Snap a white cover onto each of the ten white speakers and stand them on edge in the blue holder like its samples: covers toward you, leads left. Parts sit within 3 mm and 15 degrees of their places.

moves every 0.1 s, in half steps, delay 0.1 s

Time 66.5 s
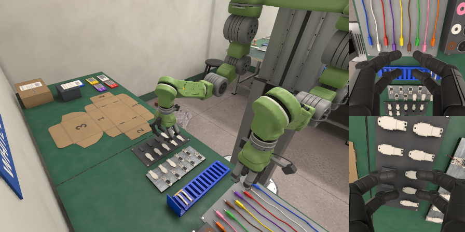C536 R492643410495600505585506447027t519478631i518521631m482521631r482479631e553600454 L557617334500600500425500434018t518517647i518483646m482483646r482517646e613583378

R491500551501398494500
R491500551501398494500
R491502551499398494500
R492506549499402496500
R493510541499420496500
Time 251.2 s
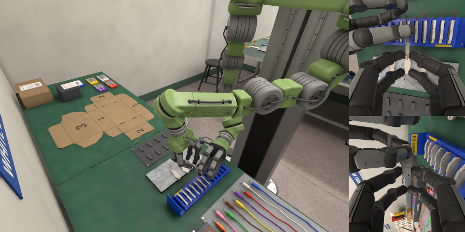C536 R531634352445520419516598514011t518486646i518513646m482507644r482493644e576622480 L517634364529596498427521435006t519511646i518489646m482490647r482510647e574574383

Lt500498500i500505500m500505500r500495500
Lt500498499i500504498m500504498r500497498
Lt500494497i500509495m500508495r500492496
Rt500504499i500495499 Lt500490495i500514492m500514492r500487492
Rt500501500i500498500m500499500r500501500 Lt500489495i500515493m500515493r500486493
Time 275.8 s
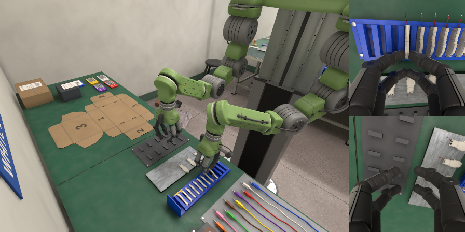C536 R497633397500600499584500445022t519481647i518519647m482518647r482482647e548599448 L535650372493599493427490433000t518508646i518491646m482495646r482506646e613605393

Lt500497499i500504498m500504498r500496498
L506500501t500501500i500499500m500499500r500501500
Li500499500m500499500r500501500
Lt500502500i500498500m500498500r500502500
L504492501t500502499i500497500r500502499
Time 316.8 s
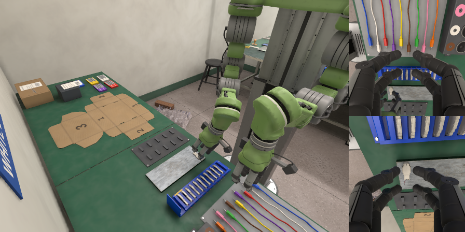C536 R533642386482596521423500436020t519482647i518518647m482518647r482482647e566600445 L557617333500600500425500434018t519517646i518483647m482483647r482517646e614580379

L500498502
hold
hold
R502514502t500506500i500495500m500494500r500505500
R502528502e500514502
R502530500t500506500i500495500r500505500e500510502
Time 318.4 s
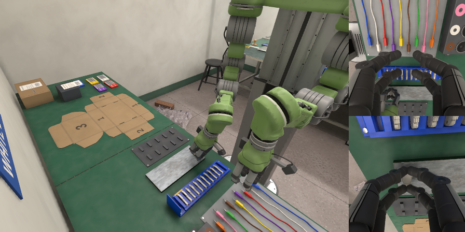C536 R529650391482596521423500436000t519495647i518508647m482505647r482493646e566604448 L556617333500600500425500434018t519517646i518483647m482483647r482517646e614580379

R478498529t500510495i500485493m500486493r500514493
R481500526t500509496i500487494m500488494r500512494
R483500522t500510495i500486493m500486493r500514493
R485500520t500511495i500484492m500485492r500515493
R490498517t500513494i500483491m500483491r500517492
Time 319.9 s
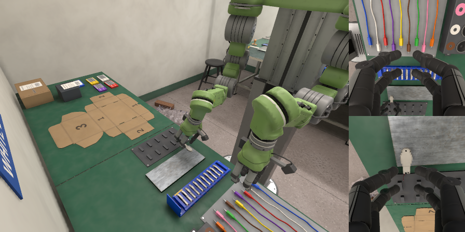C536 R516648407482596521423500436026t519479647i518521647m482521647r482479647e566604458 L556617334500600500425500434018t519517646i518483647m482483647r482517646e614580379

R493500511t500501500i500499500m500499500r500501500
hold
hold
hold
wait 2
R502508502
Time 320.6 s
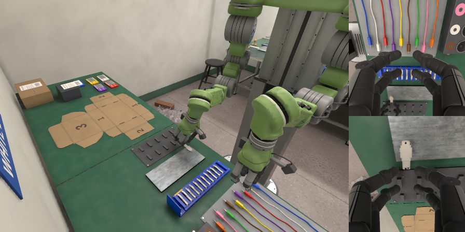C536 R515648409482596521423500436024t519480646i518520647m482520647r482479647e566604459 L556617334500600500425500434018t519517646i518483647m482483647r482517646e614580379

R502516502500502500500
R500518502
R500512502500502500500
R500508502
Rt500502500i500497500m500497500r500503500
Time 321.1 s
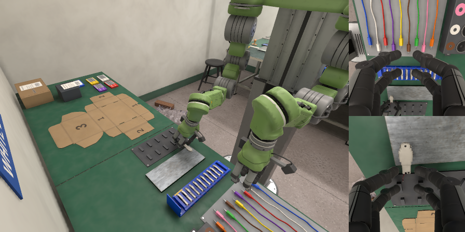C536 R515652409483596522422500437024t519480646i518520647m482520647r482480647e566606459 L556617334500600500425500434018t519517646i518483647m482483647r482517646e614580379

R502500502t500505500i500495500m500495500r500505500
Ri500495500m500495500
Rt500505500i500495500m500495500r500505500
Rt500502500i500498500m500498500r500502500
Rt500504499i500494498m500494498r500506498
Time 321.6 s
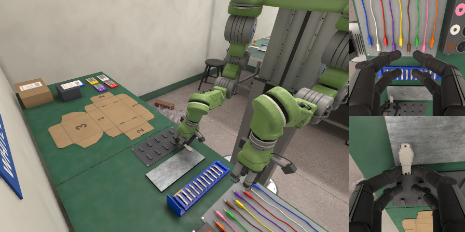C536 R515652409483596522422500437014t519485647i518515647m482514647r482485647e566606459 L556617334500600500425500434018t519517646i518483647m482483647r482517646e614580379

Rt500507497i500489496m500490496r500510496
Rt500505498i500492497m500493497r500506497
Rt500505498m500495498r500504499
Ri500492497
Rt500505498r500502500
Rt500506498
Rm500498499
R502492502i500491497r500502499
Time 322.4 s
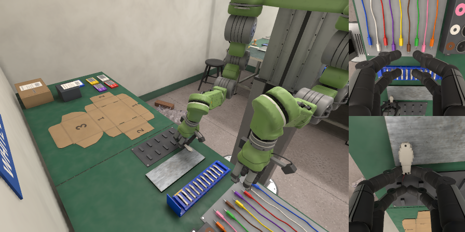C536 R515652409483596522422500437011t519486646i518514646m482507644r482493644e566606459 L556617334500600500425500434018t519517646i518483647m482483647r482517646e614580379

R502484500500496500500m500497499r500503499
R504470488501478496500
R507458477503458494500t500507498i500490497
R513458463507434491500t500508497i500489496m500496498r500504498
R516466454509414489500t500509497i500487495m500494498r500506498
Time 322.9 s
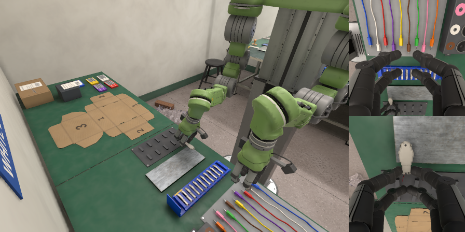C536 R515646406482596519433502426011t519486646i518513646m482506644r482493644e566603458 L556617334500600500425500434018t519517646i518483647m482483647r482517646e614580379

R517474448509406489500t500509496i500486494m500493497r500507497
R517478450507404493500t500510496i500485494m500492497r500508497
R517482450504404501500m500493497r500507497e508490499
R519484450501404506500t500509496i500486494r500506497e515498510
R519486450499404510500e516506516
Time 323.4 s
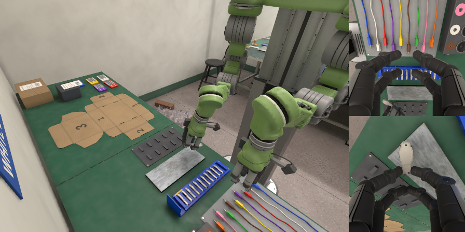C536 R519640393475596509510512401010t519487646i518513646m482506644r482494644e567598455 L556617333500600500425500434018t519517646i518483647m482483647r482517646e614579379

R516488452498404514500t500508497i500487495m500495498r500505498e516512520
R516490452499408524500e519514527
R518490452497410536500e522516535
R518492452494414544500
R518494452494416548500i500488496 L499496506
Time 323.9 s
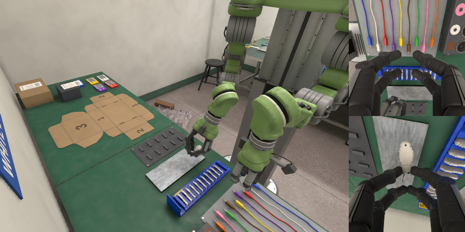C536 R523637378461590481579522443010t519487646i518513646m482506644r482493644e571600461 L556617334500600500425500434018t519517646i518483647m482483647r482517646e614580379

R518496452495420552500r500504498 L481490526
R516496454494424558500m500496498 L458484547500500498500
R516498454493436568500t500507497i500489495 L435476564499500494500
R516500454492446580500r500503498 L420470574499502490500
R516502452491450586500m500497498 L409470577500502488500
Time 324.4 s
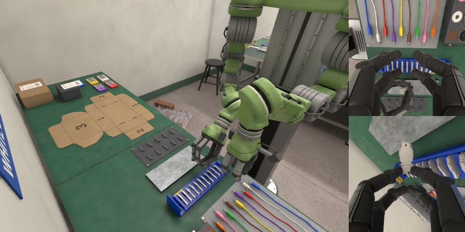C536 R527635364447565445577563500010t519487646i518513647m482506644r482493644e575607473 L548614342502600500425501434018t519517646i518483647m482483647r482517646e609577380

R516502454489452581500m500496498r500504498 L404476574500500484500
R513502461491460567500t500510496i500487495m500494497r500507497 L402490568499502480500
R510502473494472550500t500511495i500485493m500492496r500508496 L403508562499502478500
R506500485496484528500r500509496 L417542552499502480500
Rt500512495i500484493m500491496r500509496e500502500 L437572536498502484500e416520507
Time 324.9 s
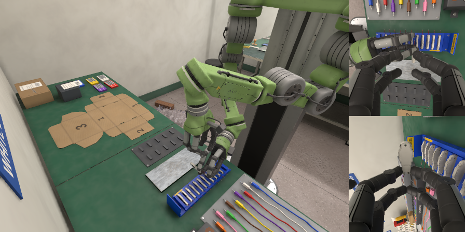C536 R531634352444523421520597514010t519487646i518513646m482505643r482493644e576614478 L523611360520598499426515435018t519517646i518483647m482483647r482517646e583563382

L467580520499500492500
L489566507
L500538500500500502500
hold
L502500498
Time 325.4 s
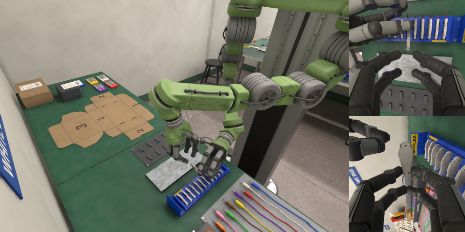C536 R531634352445520419516598514009t519487646i518513646m482505643r482494643e576614479 L514627365529596498427521435018t519517646i518483647m482483647r482517646e571570384

hold
hold
hold
L504500499
R504498499
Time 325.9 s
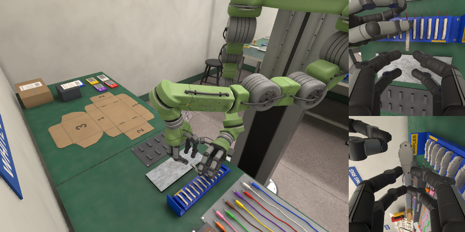C536 R531634352445521419516598514009t519487646i518513646m482505643r482494643e576615479 L514627365529596498427521435018t519517646i518483647m482483647r482517646e571571384

L504498499
hold
hold
hold
L508514501502500500500
L514530500
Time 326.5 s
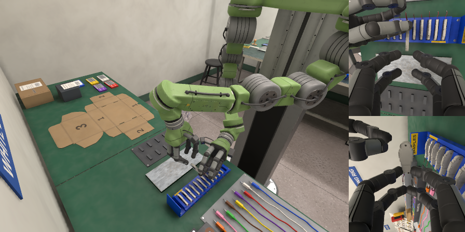C536 R531634351445521419516598514009t519487646i518513646m482505643r482494643e576615479 L514627364529596498427521435018t519517646i518483647m482483647r482517646e572571383

L514532498e510518499
L510522499e508508499
L508512501e504504501
L506506501t500498501i500503500m500503500r500498501e502502500
Lt500496501i500505500m500506500r500496501e500498498
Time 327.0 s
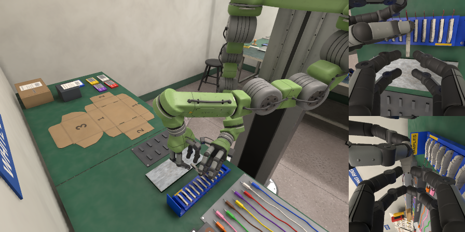C536 R531634351445520419516598514009t519487646i518513646m482505643r482494643e576614478 L517633364529596499427521435018t519517646i518483647m482483647r482517646e574574383

Lt500496500i500505500r500495500
Lt500494500i500505500m500506500r500494500
Lt499494500i500505500m500506500r500494500
Li500505500m500506500r500494500
Lt500494500i500505500m500505500r500494500
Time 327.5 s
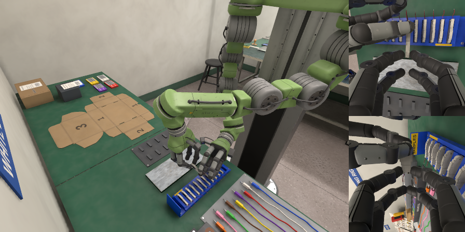C536 R531634351445520419516598514009t519487646i518513646m482505643r482494643e576614478 L517634364528596499427521435005t519510647i518489647m482491647r482511647e574574383

Lt500497498i500504498m500504498r500496498
L502500500t500493496i500510495m500508495r500492495
Lt500490494i500516491m500514492r500487492
Rt500509496i500488495m500493497r500507497 Lt500488494i500517492m500515492r500485492
Rt500503499i500496499m500498499r500502499
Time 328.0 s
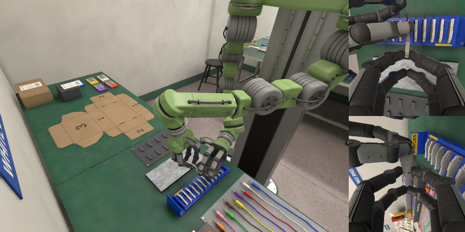C536 R531634351445520419516598514009t519487646i518513646m482505643r482494643e576614478 L517634364529596499427521435001t518508646i518491646m482495646r482506646e574574383

Rt500499500i500501500m500501500r500499500
Rt500499500i500501500m500501500r500499500
Rt500498500i500501500m500502500r500498500
Rt500498500i500502500m500502500r500498500
Rt500496500i500504500m500504500r500496500
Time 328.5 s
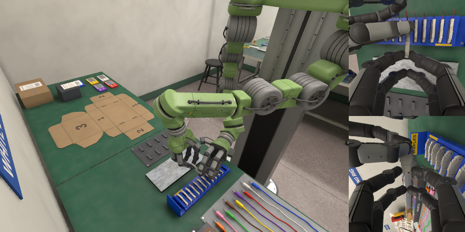C536 R531634351445520419516598514014t519485646i518515647m482507644r482491644e576614478 L517634364528596499427521435001t518508646i518491646m482495646r482506645e574574383

Rm500504500r500496500
Rt500498500i500502500m500507502r500494502
Ri500501500m500507502r500494502
Rm500507502r500495502
Rr500496501
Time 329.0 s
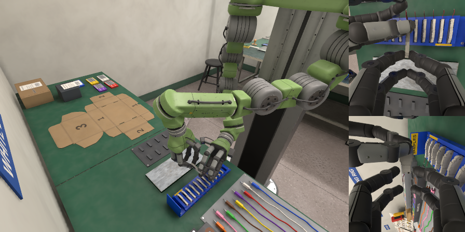C536 R531634351445520419516598514021t519481647i518519647m482515645r482485645e576614478 L517634364528596499427521435001t518508646i518491646m482495646r482506645e574574383

R502500502m500503501
R509498511
R519498527
R538496549
R545496574
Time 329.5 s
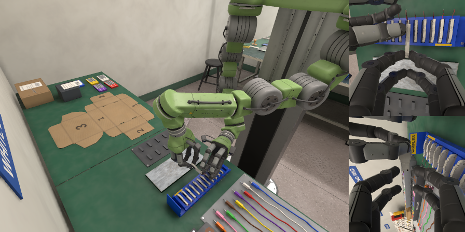C536 R534634355445521419516598514021t519481647i518519647m482519646r482482646e576614481 L517634364528596499427521435001t518508646i518491646m482495646r482506645e574574383

R521490600
R485484613500502500500
R456476609507516493500e526474582
R441468597514532482500e524488546
R436466576524546471500
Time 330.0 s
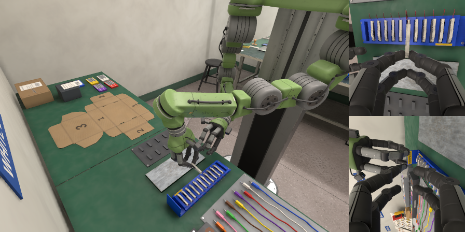C536 R532630382441526424521596516021t519481647i518519647m482519646r482482646e579608504 L517634365529596499427521435001t518508646i518491646m482495646r482506645e574574383

R440470559533552460500 L506498499500502502500
R443474547543542445500e506500406 L524502499499500506500
R448476540549524432500 L548506506498500512500
R451474532548512428500 L566508521498498518500
R454476528546506427500e433450350 L572510534497498522500
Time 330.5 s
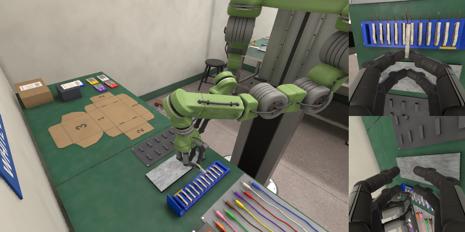C536 R516625397445574462567567533021t519481647i518519647m482519646r482482646e582606490 L522635365522597498425516435001t518508646i518491646m482495646r482506645e581579385

R454478524544492437500 L569514541497498522500
R455482520543474445500 L563514544497500520500
R461494517538466455500e412442418 L563520546497500520500
R470500512531470464500e426460436 L564522551497498522500
R483504508519480476500e462482467 L561526546497498520500e600530525
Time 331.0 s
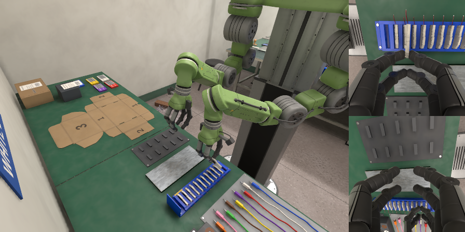C536 R506623403492599493578510561021t519481647i518519647m482519646r482482646e562590460 L539639376501600495425498434001t518508646i518491646m482495646r482506645e608596393

R495500505e478484485 L546524536498498514500
R502502502502498498500e495494495 L527520524499500508500
L513512510
hold
hold
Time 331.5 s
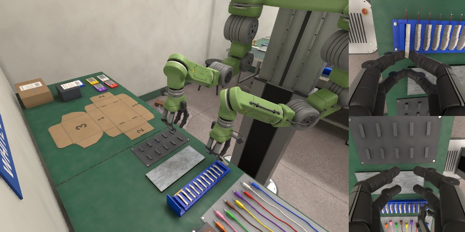C536 R504623404500600499575500566021t519481647i518519647m482519646r482482646e556586455 L547643383492599493426489434001t518508646i518491646m482495646r482506645e625602397

hold
hold
hold
R506496503
R504498502
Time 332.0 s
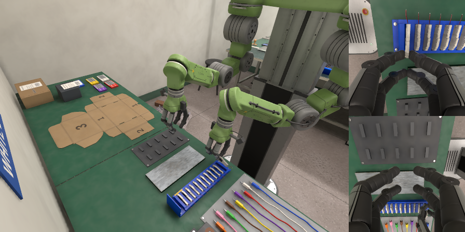C536 R504623404500600499575501566021t519481647i518519647m482519646r482482646e556587455 L547643383492599493426490434001t518508646i518491646m482495646r482506645e625602397

hold
Li499516492
Li499516492
Rt500497500i500503500m500503500r500497500 L502502500i499517492
Rt500491500i500509500m500509500r500491500 L500512500500498500500i499516492
Rt500489500i500511500m500511500r500488500 L500522500500496500500i499516492
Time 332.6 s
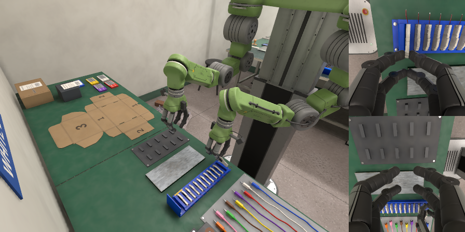C536 R504623404500600499575501566022t519481647i518519647m482519646r482481646e557586455 L547644383492599493426490434001t518508646i518491646m482495646r482506645e625602397

Rm500509500 L500524500i499516492
L500522500500498502500i499516492
L500516500i499516492
L502510498i499516492
L504504499i499516492
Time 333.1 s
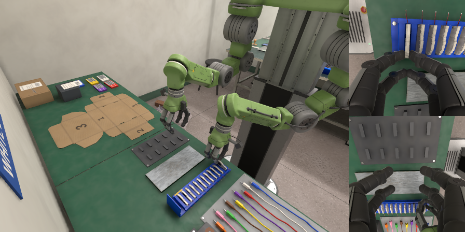C536 R504623404500600499575501566044t519470647i518530647m482530646r482469646e557586455 L546649383492599493427490432001t518508646i518491646m482495646r482506645e625605397

L504502497i499516492
Li499516492
L504500499t500492497i499512495m500511495r500489495
R502498500 L504500501500498500500t500497499i500504499m500504499r500496499
L504500501t500501500i500499500m500499500r500501500
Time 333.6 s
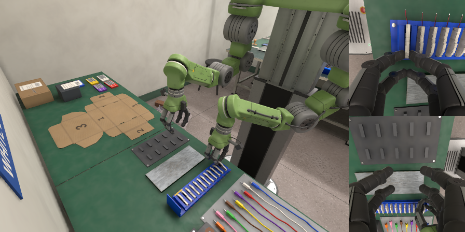C536 R504623404500600499575501566044t519470647i518530647m482530646r482469646e557586455 L546650382492599493427489432001t518508646i518491646m482495646r482506645e626605397

L504500501m500499500r500501500
Lt500501500i500498500m500498500r500502500
L504490501t500502499i500497500m500498499r500502499
L504480502t500503499i500496500m500497499r500503499
L502466500m500498500r500502500
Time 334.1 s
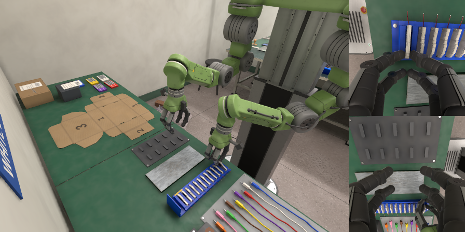C536 R504623404500600499575501566044t519470647i518530647m482530646r482469646e557586455 L547649382492599493428490432005t518511647i518489646m482493646r482509646e626605397

L497452496t500502500m500495501r500504501
L486436482502502498500t500507500i500493500m500490501r500509501
L474424464504502497500t500512501i500488501m500485501r500514501
L463426445505502495500t500516500i500484500m500482500r500517500
L452438431505502495500i500488500r500513500
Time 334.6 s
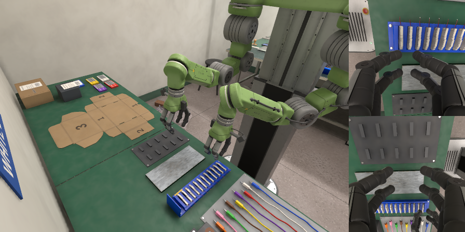C536 R504623404500600499575501566044t519470647i518530647m482530646r482469646e557586455 L544636378493600495427491432021t518519646i518482646m482483646r482517646e620598396

L447450425505502493500m500492500r500508500
L449458425505502495500t500502500
L458470438502502496500
L469480456502500496500
L487488478500500498500
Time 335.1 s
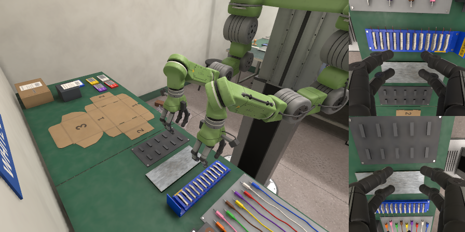C536 R504623404500600499575501566044t519470647i518530647m482530646r482469646e557586455 L531623360499600500425499433044t518530646i518470646m482470646r482530646e602584385

L497494494
hold
hold
hold
hold
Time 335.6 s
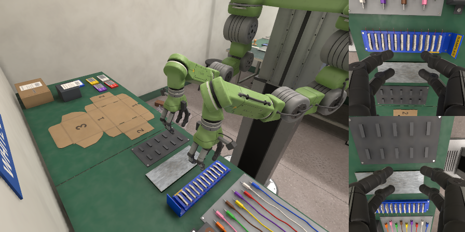C536 R504623404500600499575501566044t519470647i518530647m482530646r482469646e557586455 L529622357500600500425500433045t518530646i518470646m482470647r482530646e598582383

R500500500 L502500500
hold
L502500502
R502498500
hold
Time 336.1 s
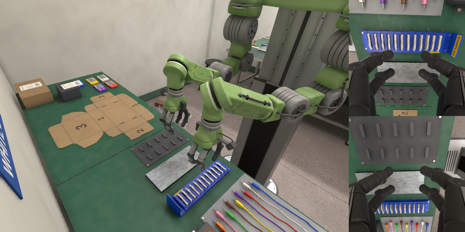C536 R504623404500600499575500566044t519470647i518530647m482530646r482469646e556586455 L529622357500600500426500433045t518530646i518470646m482470647r482530646e599582383

hold
hold
hold
L502498500
hold
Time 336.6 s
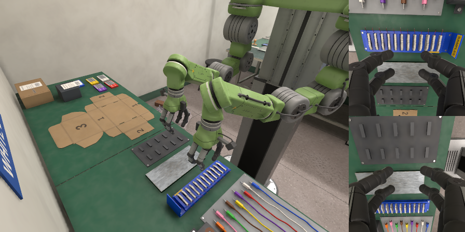C536 R504623404500600499575501566044t519470647i518530647m482530646r482469646e556586455 L529622357500600500425500433045t518530646i518470646m482470647r482530646e599582383

hold
hold
hold
hold
hold
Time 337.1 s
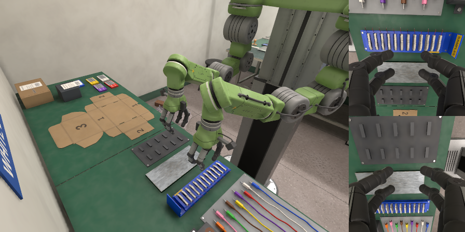C536 R504623404500600499575501566044t519470647i518530647m482530646r482469646e556586455 L529622357500600500425500433045t518530646i518470646m482470647r482530646e599582384

done
